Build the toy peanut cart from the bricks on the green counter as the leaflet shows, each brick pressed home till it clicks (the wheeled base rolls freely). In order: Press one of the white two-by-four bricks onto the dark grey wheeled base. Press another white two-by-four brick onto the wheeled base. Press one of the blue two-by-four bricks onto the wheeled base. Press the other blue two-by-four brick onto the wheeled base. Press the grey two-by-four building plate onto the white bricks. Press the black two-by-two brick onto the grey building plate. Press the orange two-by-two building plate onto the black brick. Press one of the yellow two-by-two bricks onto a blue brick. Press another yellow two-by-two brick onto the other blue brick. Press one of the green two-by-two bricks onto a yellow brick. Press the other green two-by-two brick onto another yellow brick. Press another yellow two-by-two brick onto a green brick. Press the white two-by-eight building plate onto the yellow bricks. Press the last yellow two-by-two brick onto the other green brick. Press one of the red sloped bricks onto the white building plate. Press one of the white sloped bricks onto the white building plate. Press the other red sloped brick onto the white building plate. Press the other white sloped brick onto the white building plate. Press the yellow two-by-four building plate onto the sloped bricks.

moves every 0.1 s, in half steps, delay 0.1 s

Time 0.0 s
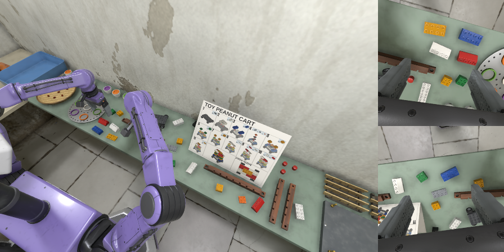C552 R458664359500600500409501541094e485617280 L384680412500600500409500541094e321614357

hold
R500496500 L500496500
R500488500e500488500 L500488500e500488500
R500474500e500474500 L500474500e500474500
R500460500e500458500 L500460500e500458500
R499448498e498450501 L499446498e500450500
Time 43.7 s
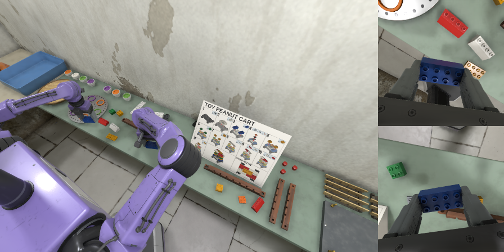C552 R454696369500600500401500512063e495604305 L360695411500600500600500494063e292639363

B514500524
L499502503 B524501542
R500502506 B533502557
B538502565
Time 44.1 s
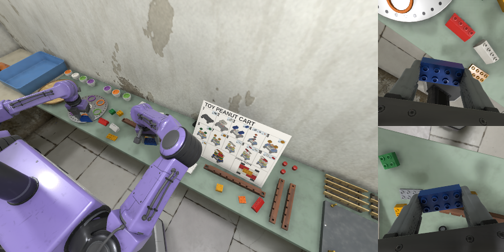C552 R451695377500600500400500506063e496604317 L355695413500600501600500500063e289639360

L499502503 B540502567
B539502565
L499498496 B534502559
B527501546
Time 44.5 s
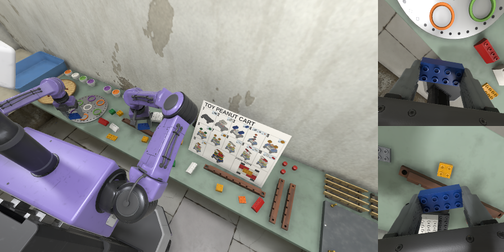C552 R437696402500600500401500486063e493604351 L336696418500600500598500520063e282640353

B518501530
L503498497
R504498494 L506496498 B500500491
B498500469
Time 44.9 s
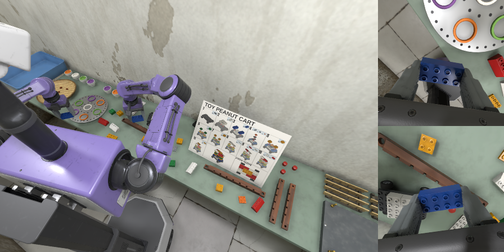C552 R428696414500600499403500477063e489604368 L325696419500600500596500529063e279640349

R505498496 L504496499 B498500453
L505500503 B498500447
B499500450
B499500463
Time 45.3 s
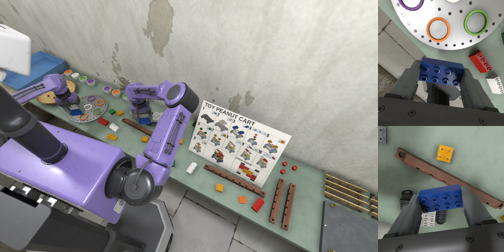C552 R441695408500600500401500488063e496604356 L340695426500600500598500518063e285639363

B500500482
R496498499 L495500497
hold
hold
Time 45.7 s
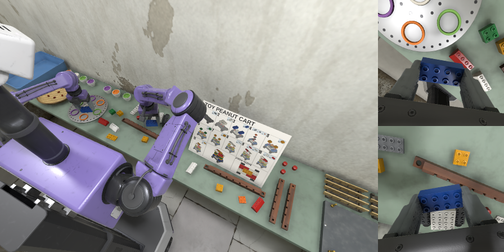C552 R449695405500600500400500495063e500604349 L350695430500600500599500511063e290639371

hold
L502498499
hold
hold
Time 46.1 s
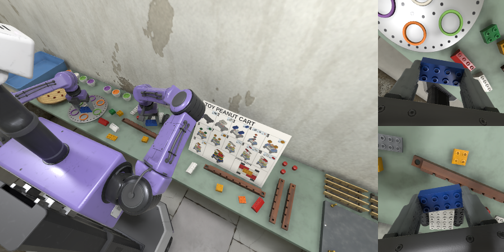C552 R448695406500600500400500495063e500604350 L349695430500600500599500511063e290639370

hold
R517494495500502500500 L517500501500496500500
R538486488500506500500 L538500500500490500500
R576474476500514500500 L576500503500478500500
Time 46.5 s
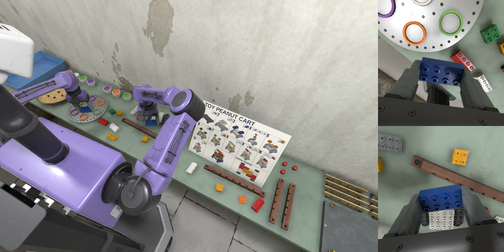C552 R449695405500600500400500495063e500604349 L349696430500600500599500512063e290638371

R607466466500524500500e572474437 L606502504500466500500
R630458459500532500500 L630504507500454500500
R641456455498538501500 L642506505501444497500e618376601
R643454454498542501500 L649504505501438497500e630410591
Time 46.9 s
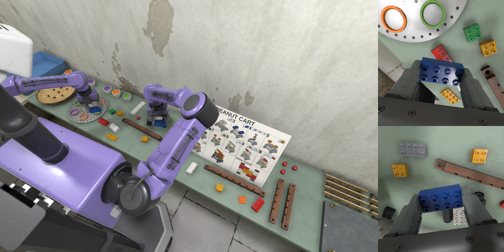C552 R465690400500600501400500508063e511599339 L365696431499600500595501530063e300616386

R641452455498546501500 L646506504501432497500e636436578
R641452455497548499500 L644506502499430498500e641452566
R643452454497548499500 L644506502501428497500e640464552
R645454454497546499500 L646504504501428497500
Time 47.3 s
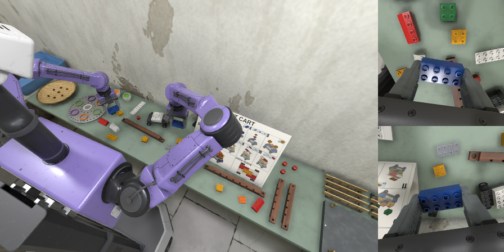C552 R490681392500600501406499534063e524595321 L391697432499600500576501564063e324602401

R643452454500544500500e537506406 L646504504501430497500
R639454456500538500500e531510412 L647508506499434496500
R631456458499532498500e524514425 L644512504499438496500
R605466467497524499500 L638516504501448497500
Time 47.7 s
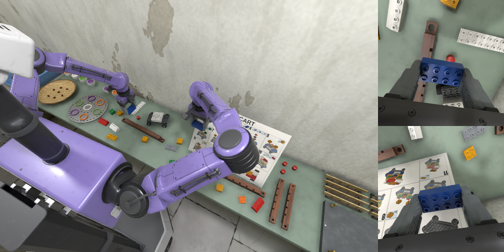C552 R515673384499600501418499558063e530596304 L416698432499600500543500590063e350599406

R574476476497516499500 L623522505501458497500
R540486487 L587530502501472497500
L547534502
L515526501
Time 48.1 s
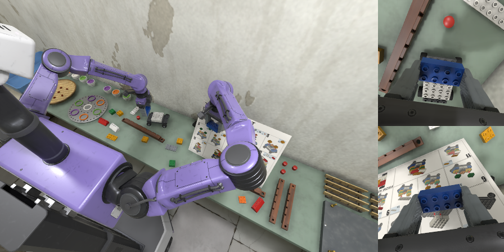C552 R530668379499600500425500566063e532597296 L438702433499600500517500599063e372603406

R498498501
hold
hold
hold
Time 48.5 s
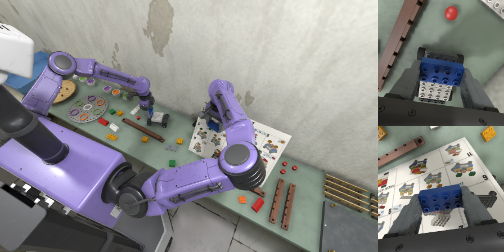C552 R531668379500600500425500567063e532597296 L440706433500600500515500599063e374605406

L499502498
L497508499
L497522499
L497534499
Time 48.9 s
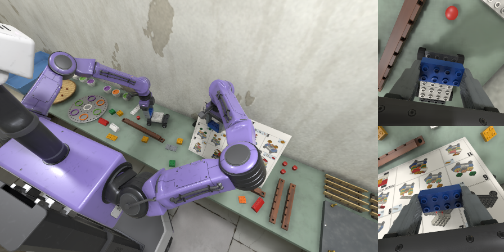C552 R531668379500600500425500567063e532597296 L440706433500600500515500599063e374605406

L502530499
L504520499
L504512499
L500510500
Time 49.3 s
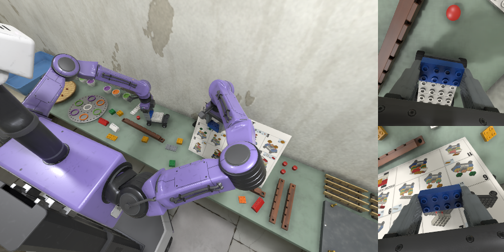C552 R531668379500600500425500567063e532597296 L440711433500600500515500599063e376608407

L500516500
L500522500
L498530501e502524506
L496536501
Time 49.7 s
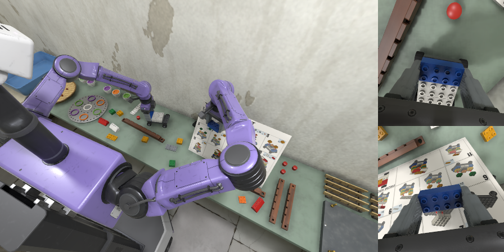C552 R531668378500600500425500567063e532597296 L440712433501600501515499599063e376609407

L496522501
L496504501498500501500
L498502501
L498500501
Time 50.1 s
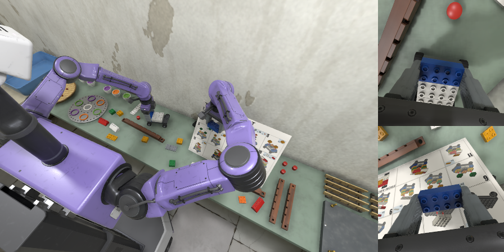C552 R531668378500600500425500567063e532597296 L440713433501600501515499599063e376610407

hold
hold
hold
hold
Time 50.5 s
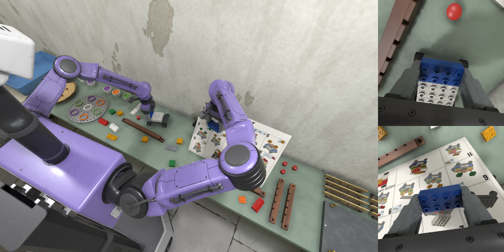C552 R531668379500600500425500567063e532597296 L440713433500600501515499599063e376610407

hold
L500502500500500500511
hold
hold
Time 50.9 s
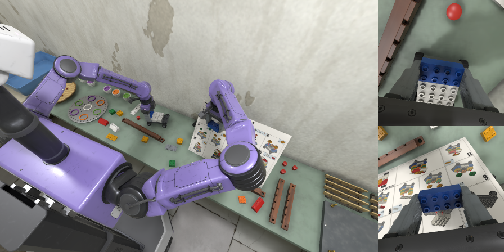C552 R531668379500600500425500567063e532597296 L440713433500600500514499599073e376610407

hold
L499496498
L499482498
L503466495500502500500
L516452478500518500500
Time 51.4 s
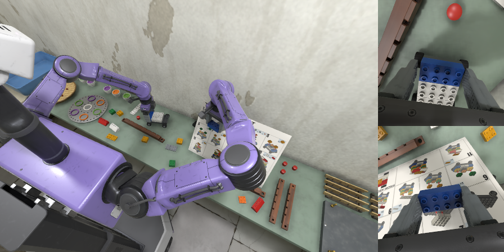C552 R531668379500600500425500567063e532597296 L440713433500600500514499599074e376609407

L532448456500538500500
L549458430500562500500
L561472413500582500505e525498492
L565488408498594501500e532512494
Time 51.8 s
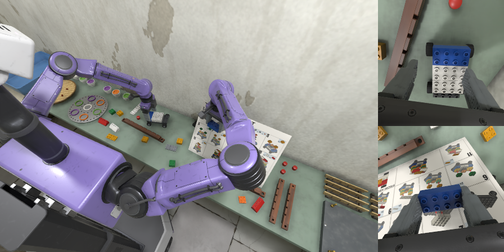C552 R531668379500600500425500567063e532597296 L445704426501600501534499594074e376604405

L565496408498600501500e536522495
L564500410500602500500e542526493
L564502410500602500500e543528490
L564502410500602500500e548530487
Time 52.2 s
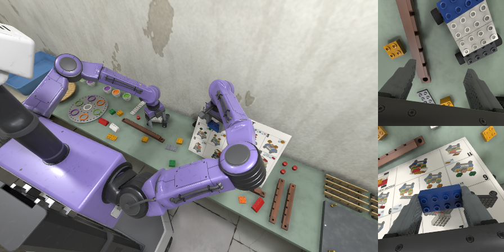C552 R531668379500600500425500567063e532597296 L456703410500600500581500559079e382607404

L565504408500600500500e551534484
L566504405500592500500
L565504408499580498500
L553502424499560498500
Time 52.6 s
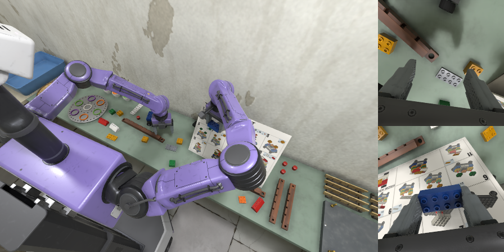C552 R531668379500600500425500567063e532597296 L467703393499600500600501501079e392613401

L537502446499538498500
L519500473
L507500489500506500500
hold
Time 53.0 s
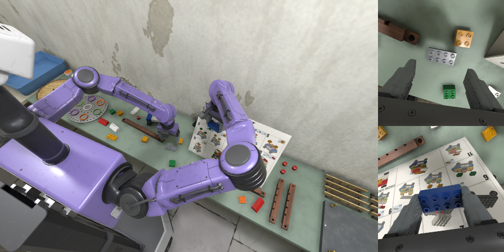C552 R531668378500600500425500567063e532597296 L475704382500600500596500472079e399616397

L500500500
hold
L500504500
L500522500
L498542501
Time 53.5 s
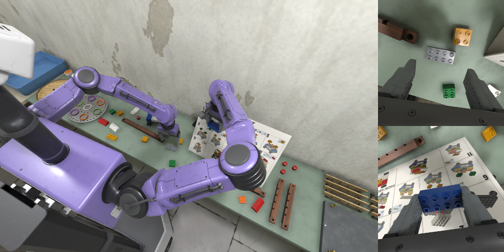C552 R531668379500600500425500567063e532597296 L475704382500600500596500472079e399616397

L498558501500502500500e506534500
L498562501e504538501
L499558498e504542501
L500552500e506536498
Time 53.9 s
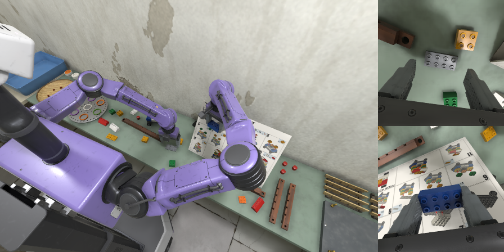C552 R531668379500600500425500567063e532597296 L475712382500600500596500471079e401621396

L500546500
L500538500
L499524498
hold
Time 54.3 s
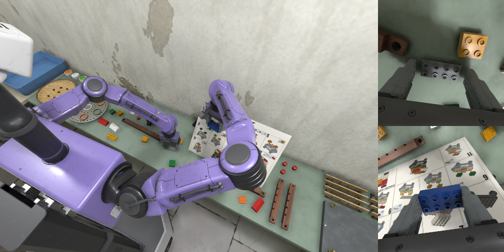C552 R531668379500600500425500567063e532597296 L475721382500600500596500471079e402627396

hold
L498500501
hold
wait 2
L500500500500500500460
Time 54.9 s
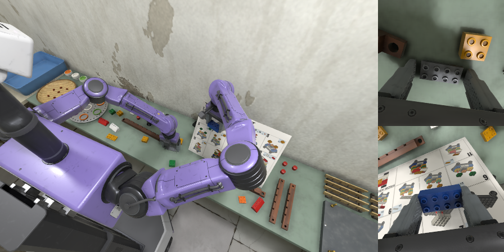C552 R531668379500600500425500567063e532597296 L475723382500600500596500471079e402628396

L500500500500500500460
L500500500500500500460
L500500500500500500490
R495494504500502500500 L500490500500500500490
R485482511500504500500 L500470500500500500490
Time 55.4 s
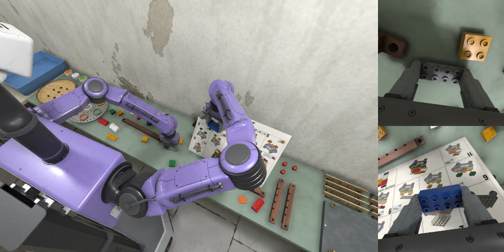C552 R531668379500600500425500567063e532597296 L475723382500600500596500471063e402628396

R461474529500510500500e484480528 L496440501500496500500
R428472552500516500500e469468554 L489412504500492500500
R399478572500524500500e454460580 L463402516500480500500
R381484586500530500500e441456597 L423412535500464500500
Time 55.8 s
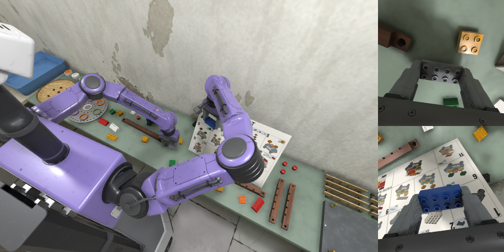C552 R525665383500600500429500571063e530593301 L475714382500600500596500473063e400622397

R374490591502536499500e432462602 L388434550500446500500
R372496593502542499500e424470604 L367456557498434501500
R372498591503544501500e417480602 L361472559498424501500
R374502591501546502500e408490601 L361480559499418503500
